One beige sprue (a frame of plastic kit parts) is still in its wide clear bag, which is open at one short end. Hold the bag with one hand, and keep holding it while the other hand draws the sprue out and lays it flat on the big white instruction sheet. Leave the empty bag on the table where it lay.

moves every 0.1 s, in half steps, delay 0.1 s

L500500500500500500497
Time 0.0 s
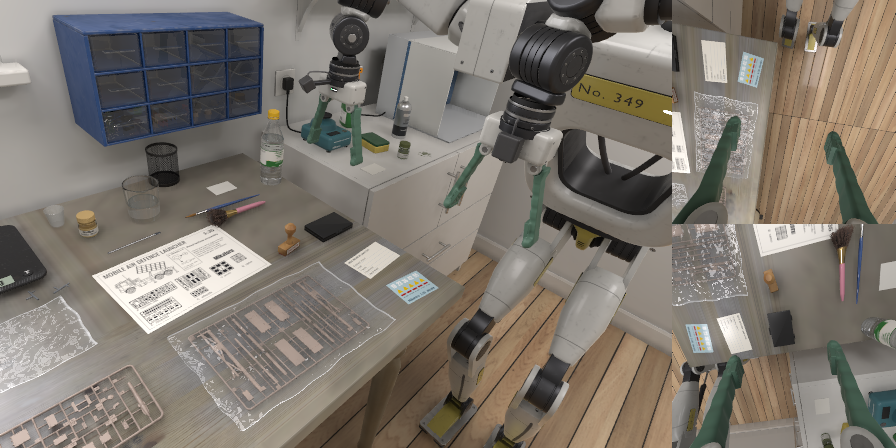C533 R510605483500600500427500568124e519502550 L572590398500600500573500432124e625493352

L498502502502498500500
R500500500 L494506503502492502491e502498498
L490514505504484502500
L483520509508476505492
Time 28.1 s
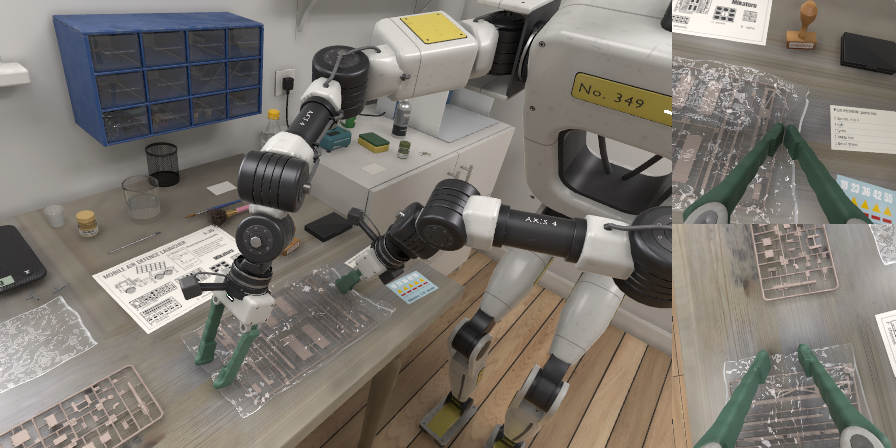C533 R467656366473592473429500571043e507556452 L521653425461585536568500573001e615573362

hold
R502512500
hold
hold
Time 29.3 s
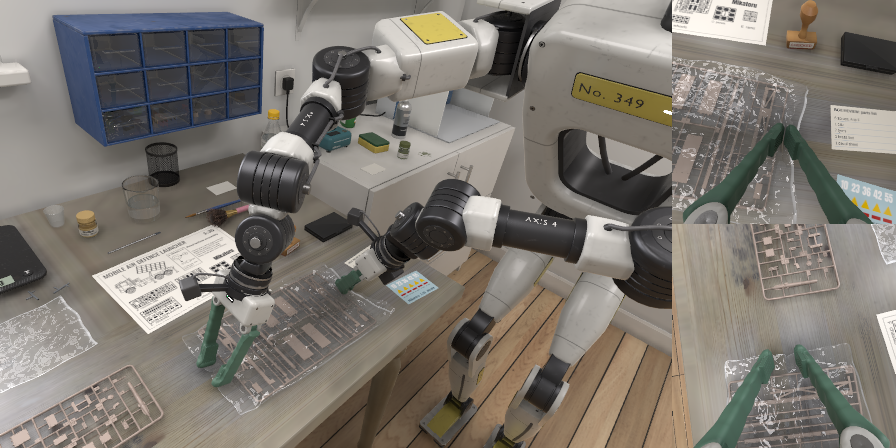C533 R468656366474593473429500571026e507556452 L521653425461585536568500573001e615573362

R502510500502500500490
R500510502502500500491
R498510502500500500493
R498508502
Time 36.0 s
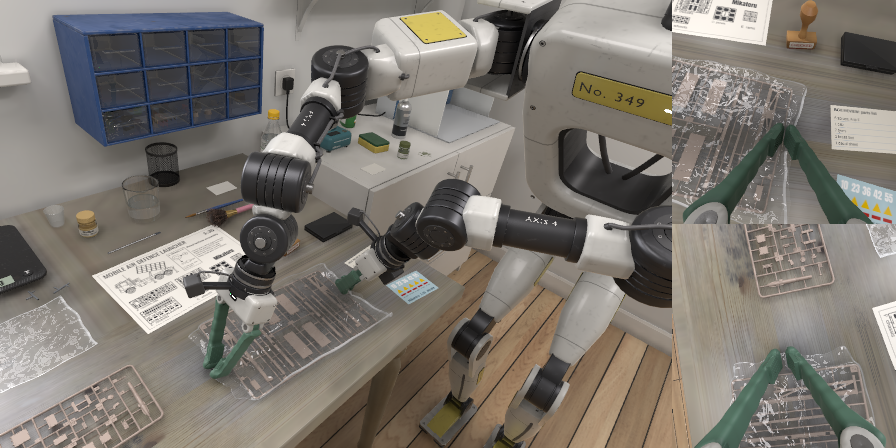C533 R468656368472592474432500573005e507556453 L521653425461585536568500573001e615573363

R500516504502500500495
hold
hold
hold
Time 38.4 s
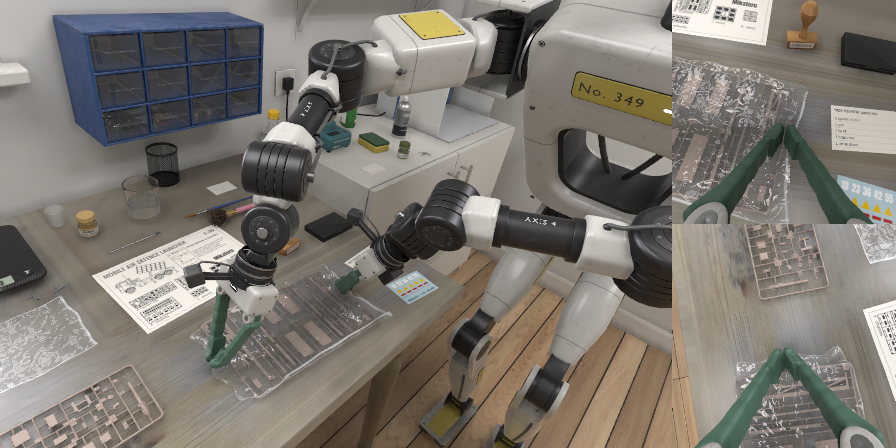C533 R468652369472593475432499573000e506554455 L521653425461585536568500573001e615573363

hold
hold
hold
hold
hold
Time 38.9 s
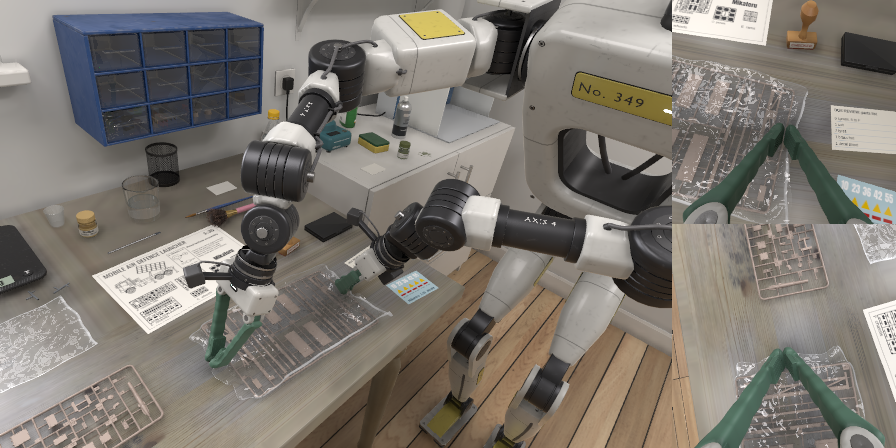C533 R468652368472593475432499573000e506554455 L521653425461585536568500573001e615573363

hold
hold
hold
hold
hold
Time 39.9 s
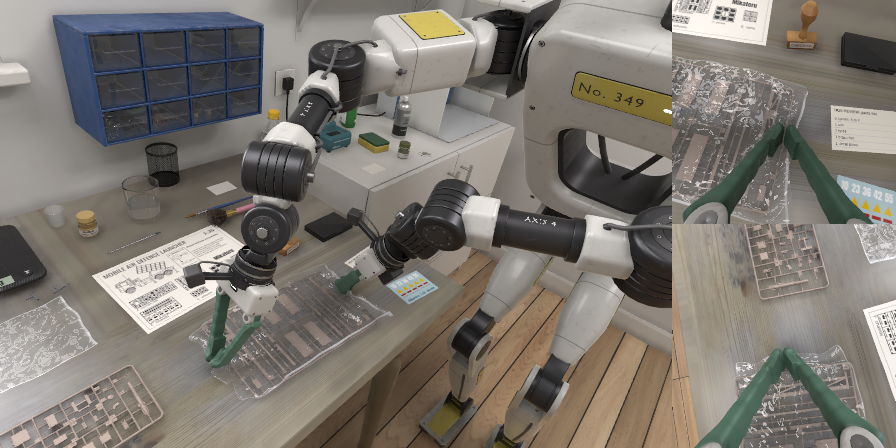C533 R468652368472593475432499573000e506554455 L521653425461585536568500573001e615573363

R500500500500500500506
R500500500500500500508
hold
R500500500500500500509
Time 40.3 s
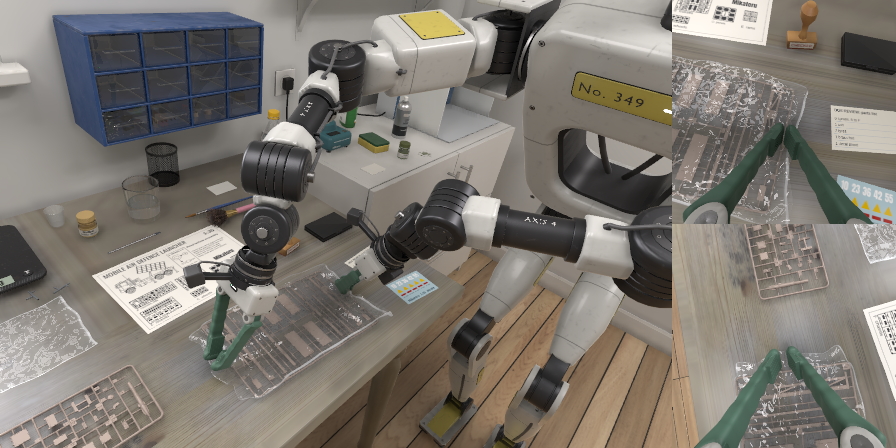C533 R468652368472593475432499573006e506554455 L521653425461585536568500573001e615573363

hold
R500498500500500500507
hold
R500498500500500500506
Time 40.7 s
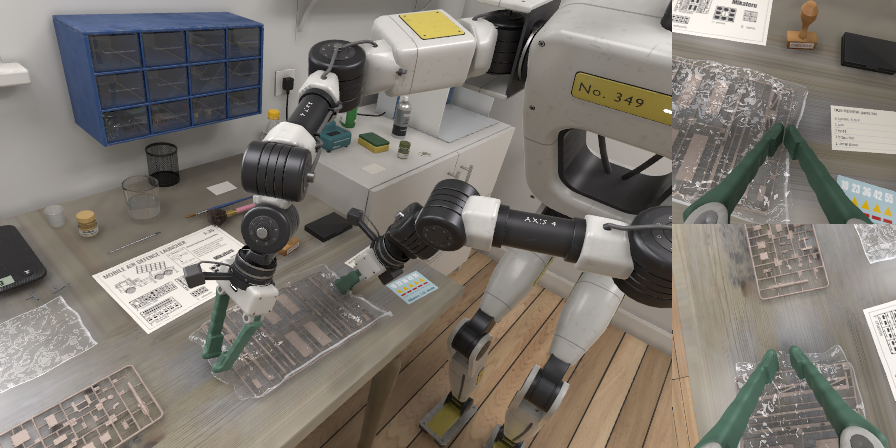C533 R468652368472593475432499573022e506554455 L521653425461585536568500573001e615573363

hold
hold
hold
hold
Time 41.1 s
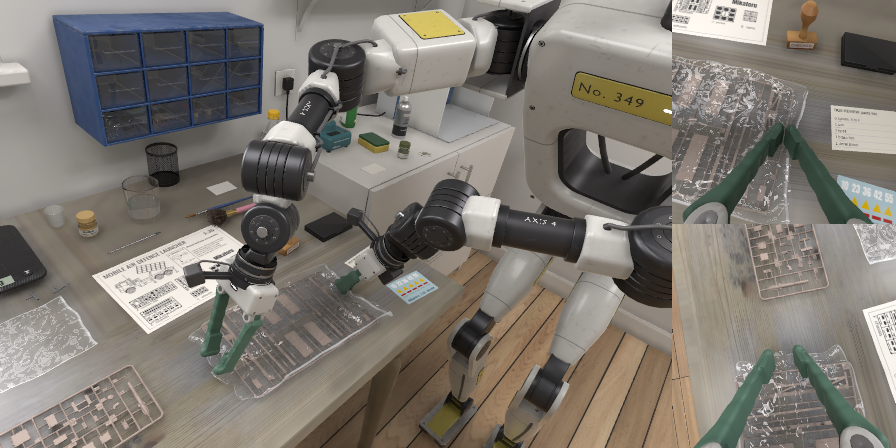C533 R468652368472593475432499573028e506553455 L521653425461585536568500573001e615573363

hold
R500500500500498498503
hold
R500500500500500500500
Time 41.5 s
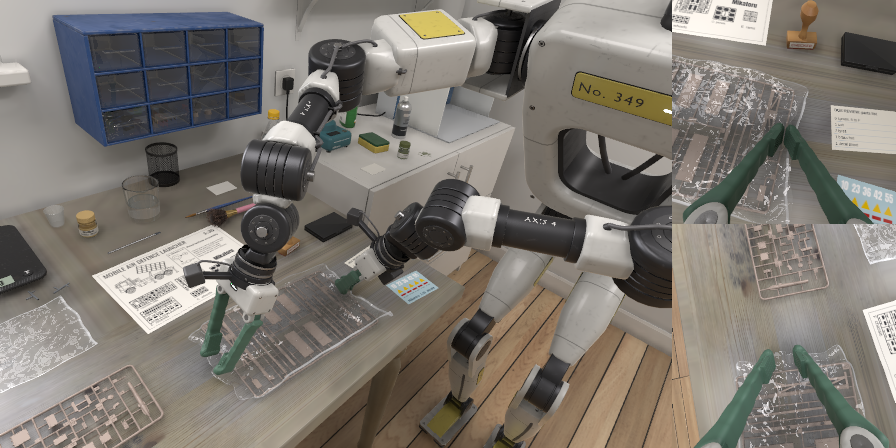C533 R468652369473593475432500573028e506553455 L521653425461585536568500573002e615573363

hold
hold
hold
hold
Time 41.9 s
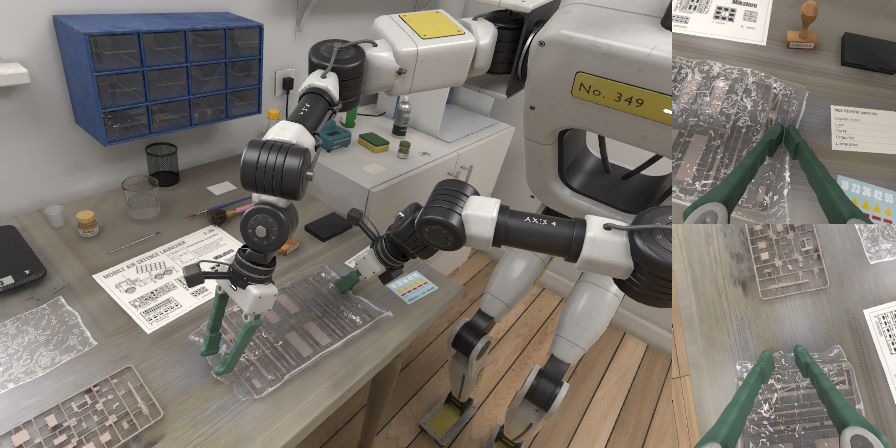C533 R468652368473593475432500573031e506553455 L521653425461585536568500573002e615573363

hold
hold
hold
hold
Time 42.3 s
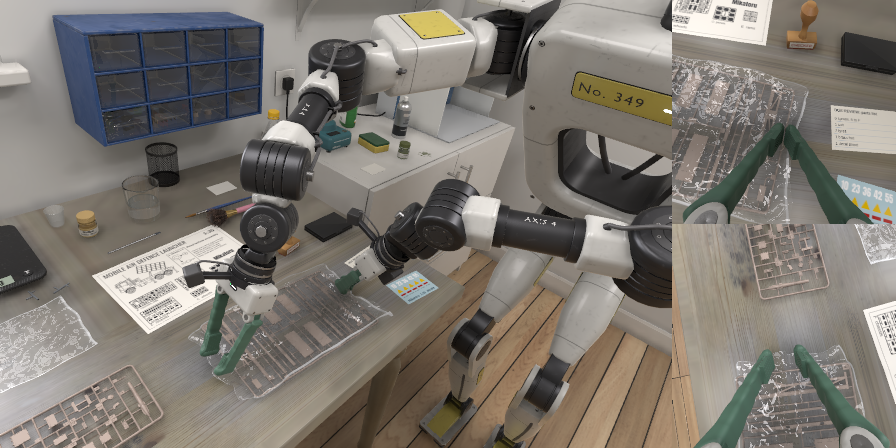C533 R468652369473593475432500573031e506553455 L521653425461585536568500573002e615573363

hold
hold
hold
hold
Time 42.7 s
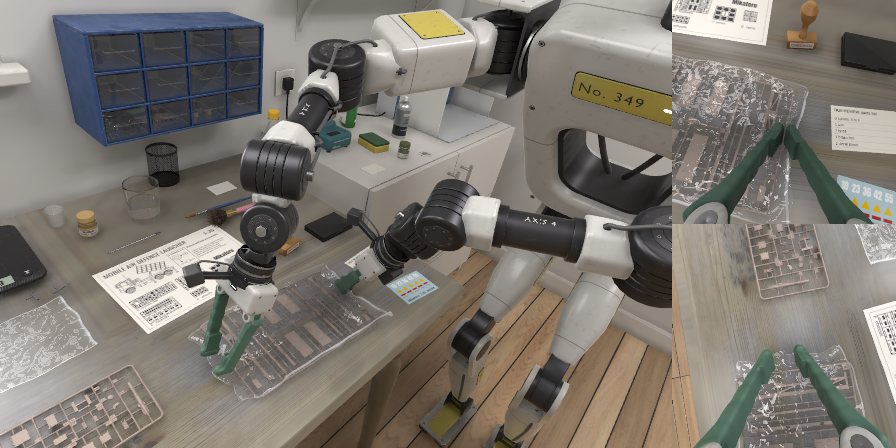C533 R468652369473593475432500573031e506553455 L521653425461585536568500573002e615573363

hold
hold
hold
hold
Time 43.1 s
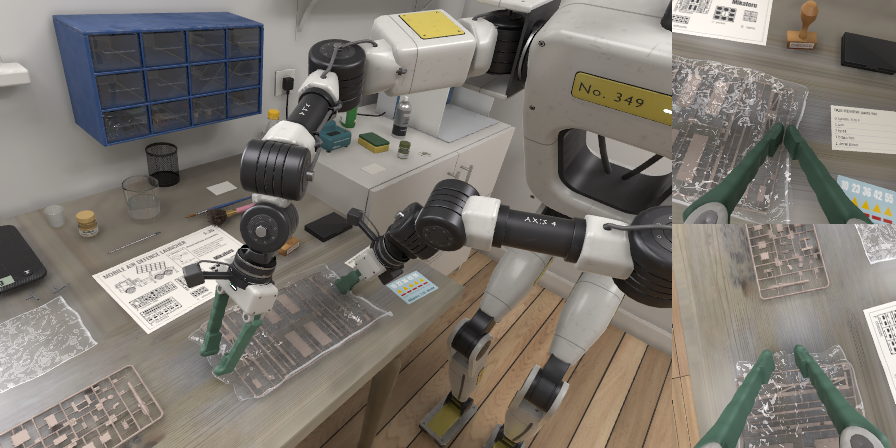C533 R468652369473593475432500573031e506553455 L521653425461585536568500573002e615573363

hold
hold
hold
hold
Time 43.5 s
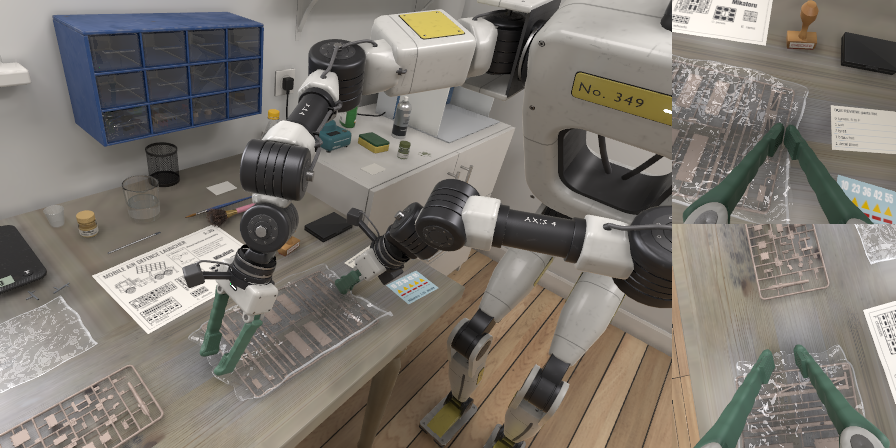C533 R468652369473593475432500573031e506553455 L521653425461585536568500573002e615573363

hold
hold
hold
hold
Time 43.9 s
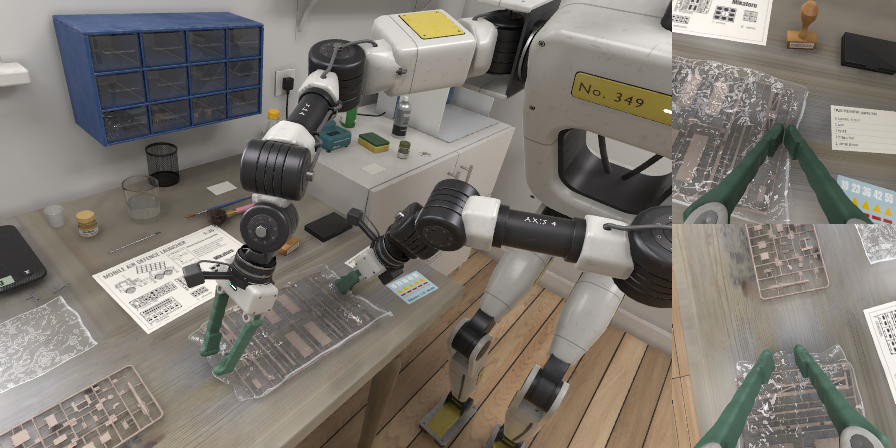C533 R468652369473593475432500573031e506553455 L521653425461585536568500573002e615573363

hold
hold
hold
hold
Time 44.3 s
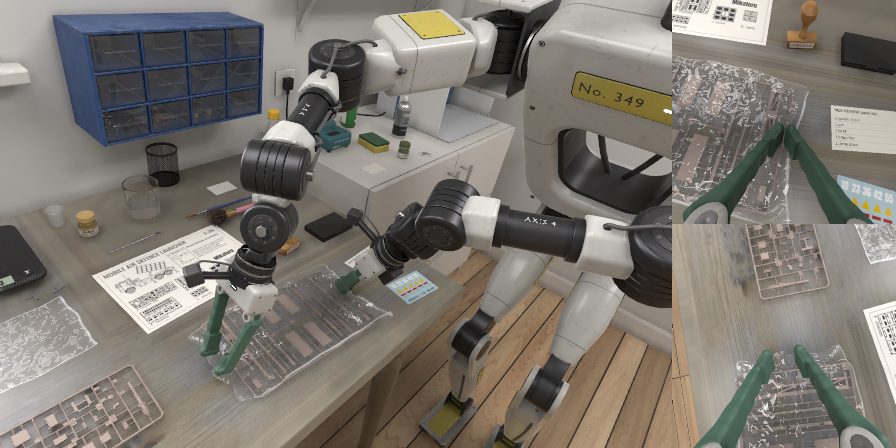C533 R468652369473593475432500573031e506553455 L521653425461585536568500573002e615573363

hold
hold
hold
hold
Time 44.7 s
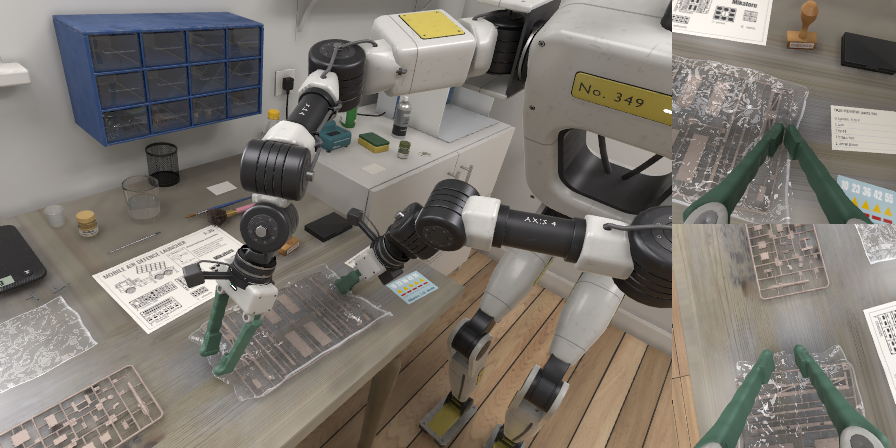C533 R468652369473593475432500573031e506553455 L521653425461585536568500573002e615573363

hold
hold
hold
hold
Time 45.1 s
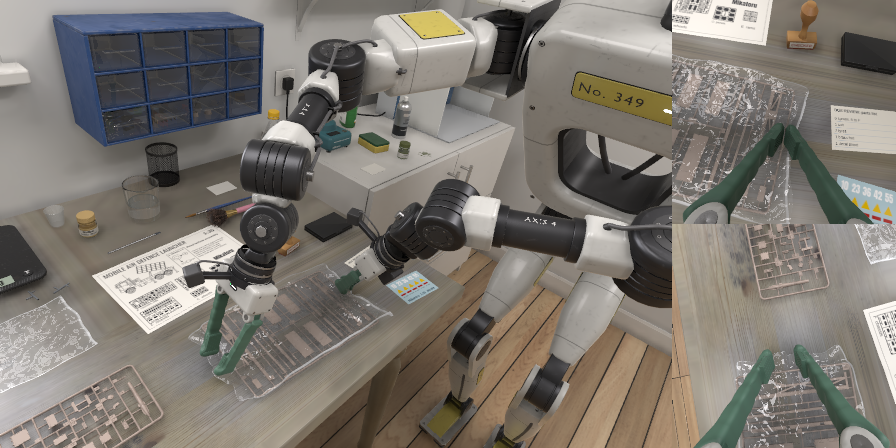C533 R468652369473593475432500573031e506553455 L521653425461585536568500573002e615573363

hold
hold
hold
hold
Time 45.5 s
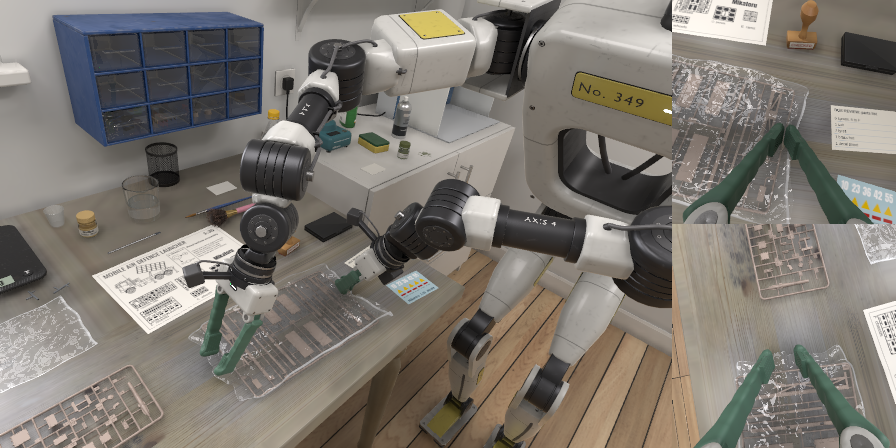C533 R468652369473593475432500573031e506553455 L521653425461585536568500573002e615573363

hold
hold
hold
hold
hold
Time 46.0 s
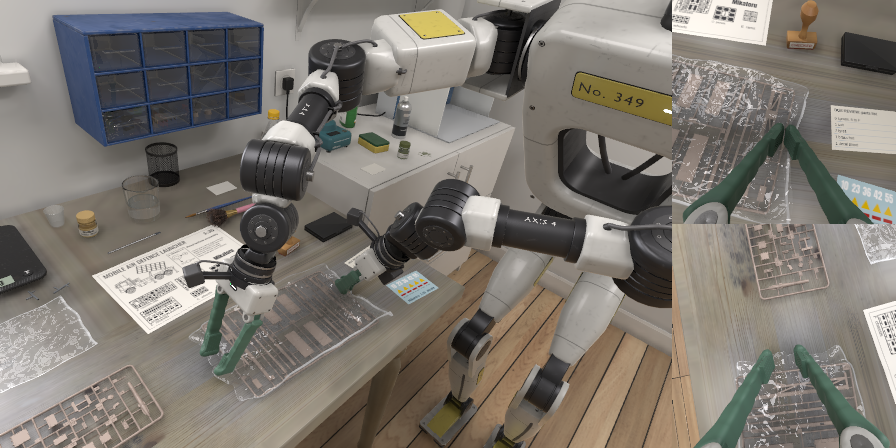C533 R468652369473593475432500573031e506553455 L521653425461585536568500573002e615573363

hold
hold
hold
hold
hold
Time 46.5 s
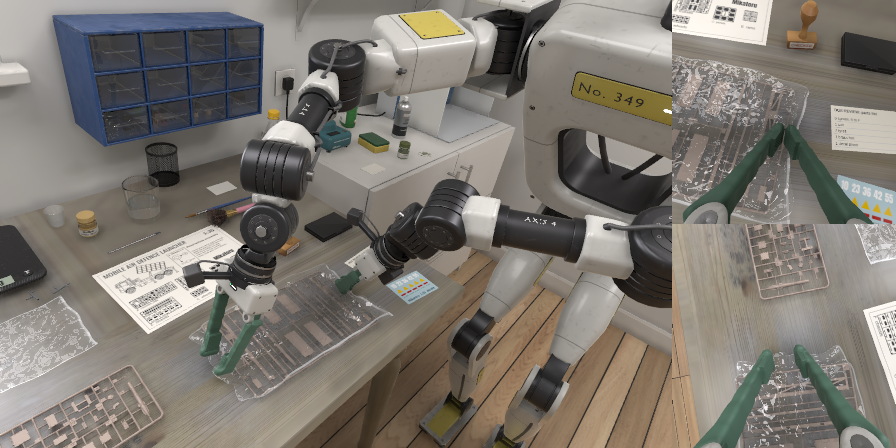C533 R468652369473593475432500573031e506553455 L521653425461585536568500573002e615573363

R500498500500496500497
R502498500502490498494
R502496500504482498500 L500498500
R504496500506474497494
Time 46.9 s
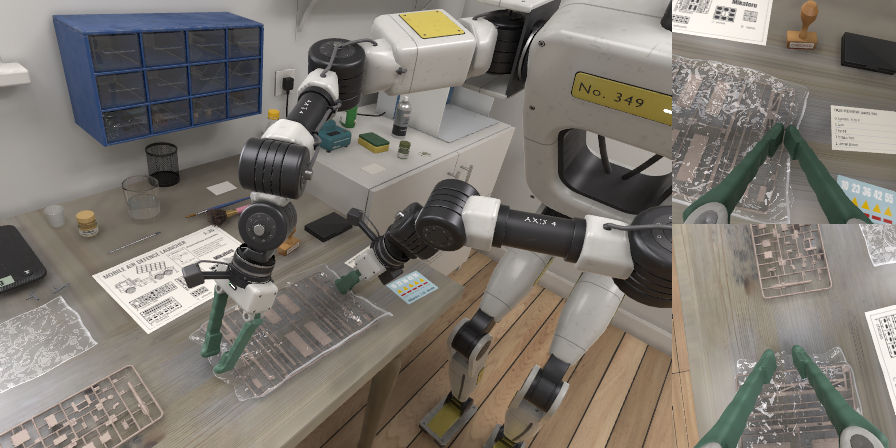C533 R469651369475593474428499569025e505553455 L521653425461585536568500573002e615573363

R504494500506468497500 L500498500
R504494500508466497495 L500498500
R504494500508466497500
R506494499508466495496 L500498500
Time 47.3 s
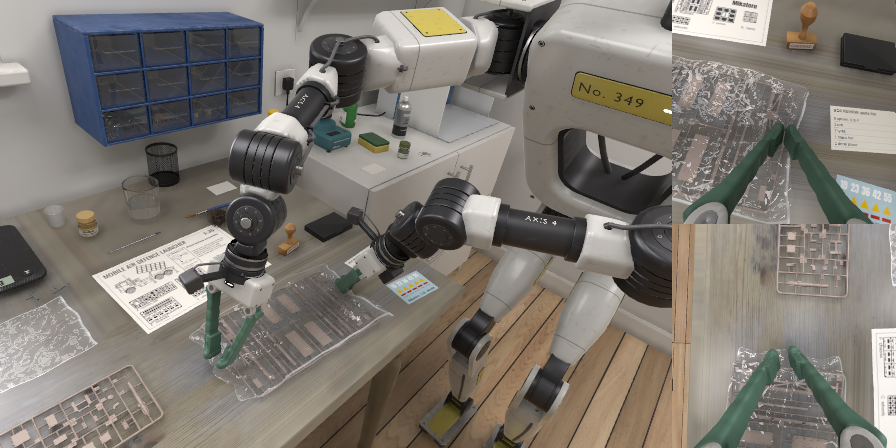C533 R469650369483595474414498550014e506551454 L521653425461585536568500573002e615573362

R506494501508466495500 L500498500
R504494500508466497500
R504494502508466497500 L500498500
R504494502508468497500
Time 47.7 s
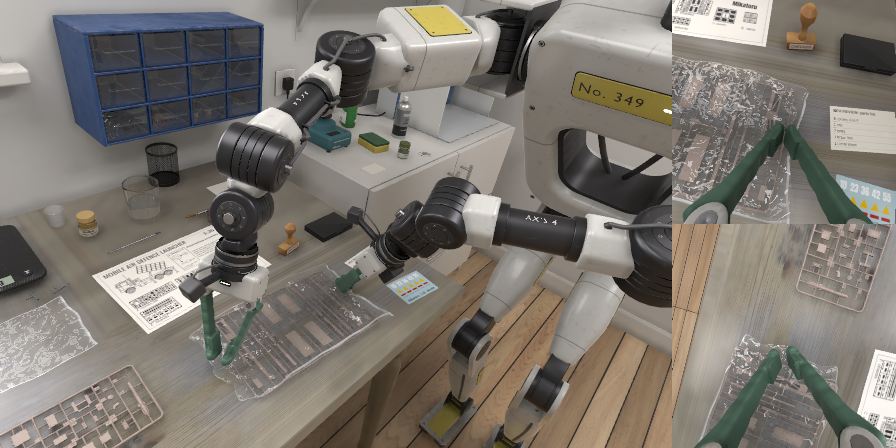C533 R470649369492597477404498526009e508549449 L521652425461585536568500573002e615573362

R504496500506480499500
R502498498502492500503e507508487
R500500500500500500503e504518498
R498502502500502500503e504520498
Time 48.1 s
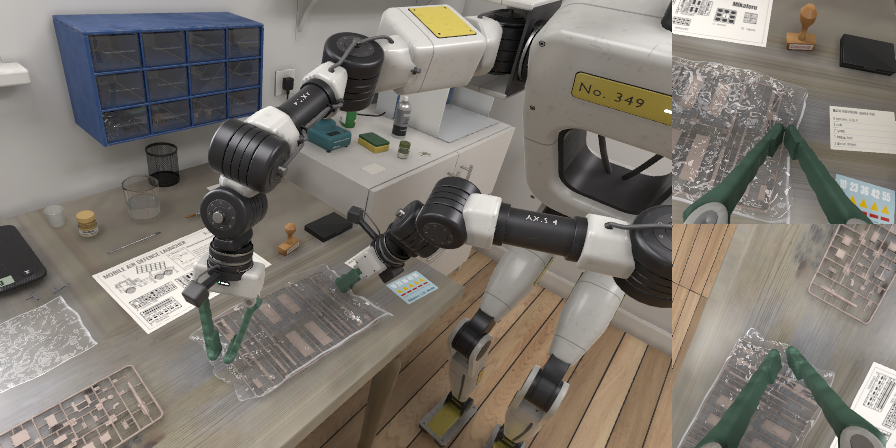C533 R471648369496598479401499514011e511548444 L521652425461585536568500573002e615573362

R498502502500500500495e504518498
Re504518498
R502500500
Re504518496
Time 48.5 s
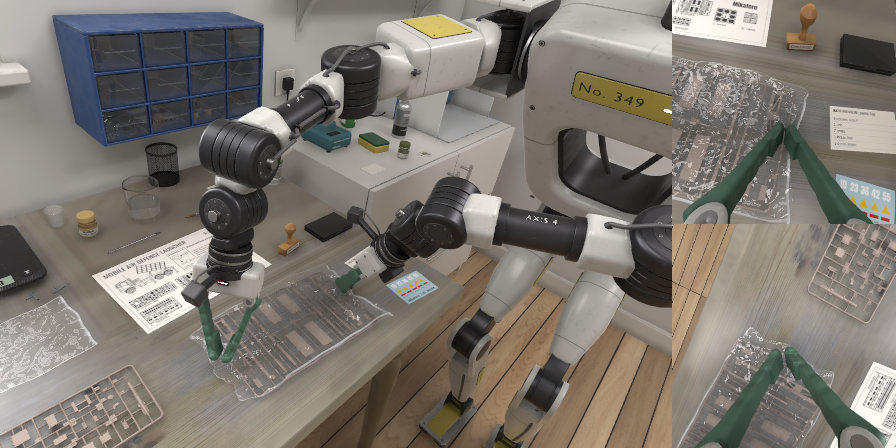C533 R471648369496598479401499514004e512552444 L521652425461585536568500573002e615572362

hold
Re504516496
hold
Re504514496
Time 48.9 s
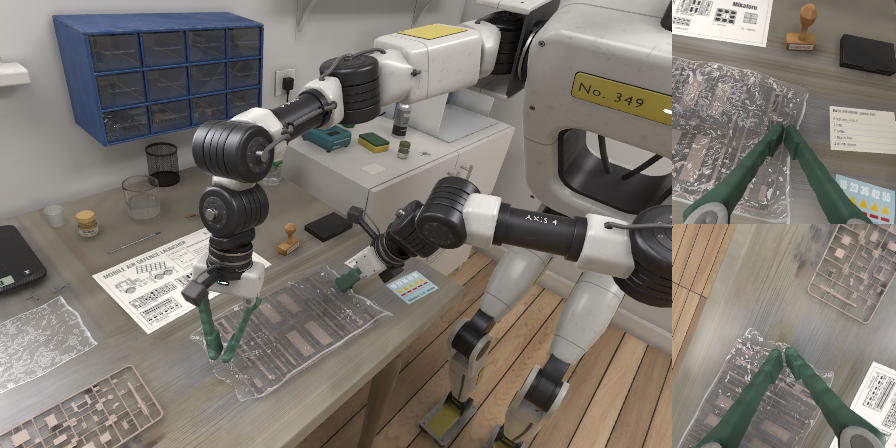C533 R471648369496598479401499514004e513555443 L521652425461585536568500573002e615573362

hold
Re504516498
hold
Re502514500
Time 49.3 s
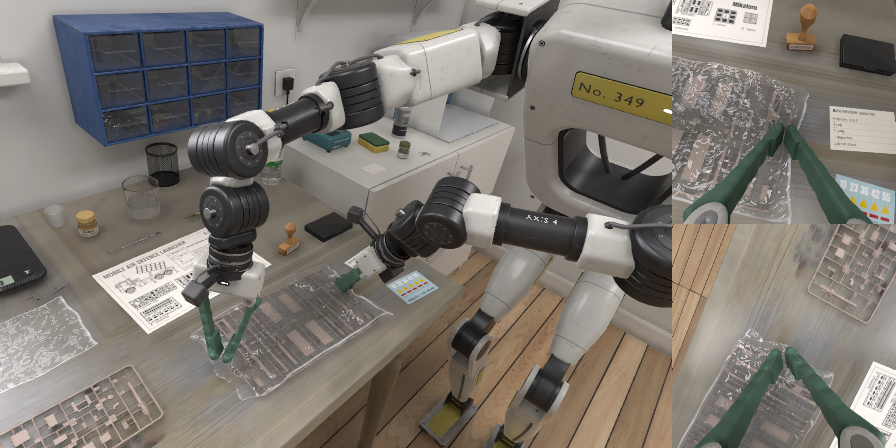C533 R471648369496598479401499514004e513558443 L521652425461585536568500573002e615572362

Re504516500
hold
Re502516502
hold
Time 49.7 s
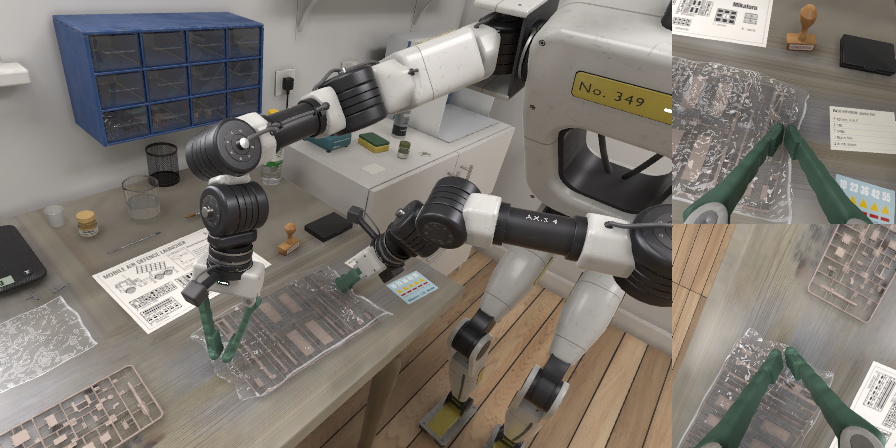C533 R471648369496598479401499514004e514560443 L521652425461585536568500573002e615572362

Re504520504
hold
Re504520504 L500500500
Re504522504
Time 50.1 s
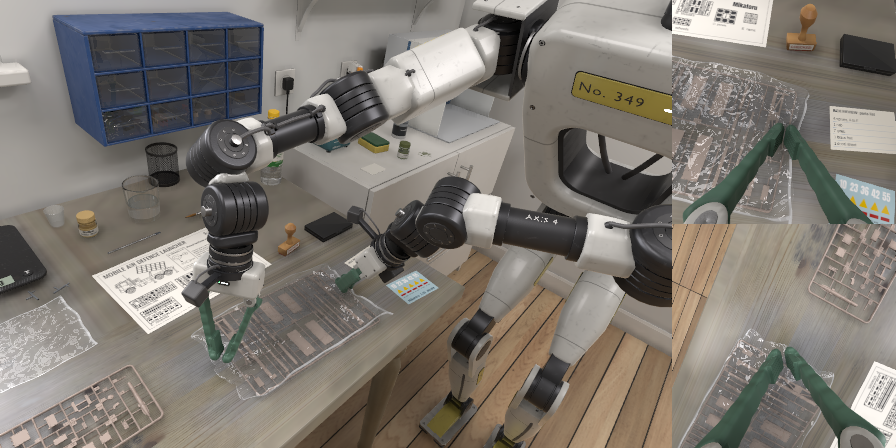C533 R471648369496598479401499514004e515564444 L521652425461585536568500573001e615572362

R500502500e506524504
Re506520503
Re508522503
Re508524503
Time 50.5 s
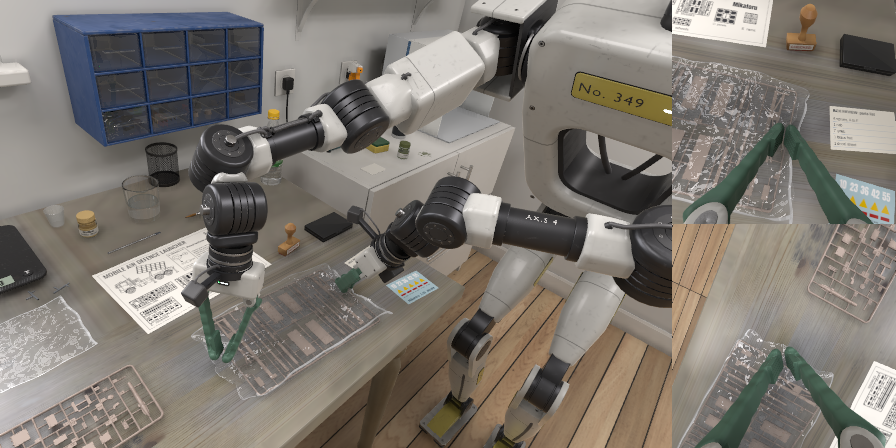C533 R471648369496598479401499514004e516568445 L521652425461585536568500573001e615573362

Re510524501
Re510524503
Re512524501
Re514528499
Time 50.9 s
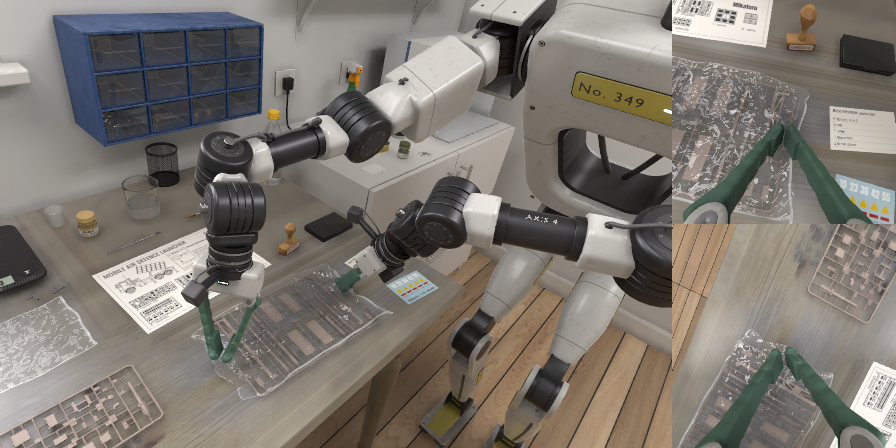C533 R471648369496598479401499514004e518573445 L521652425461585536568500573002e615572362

R500500500500500500495e514526497
R502500502504490500500e507502493
R502500500506476501500 L500498500
R502500498508466501500 L500498500
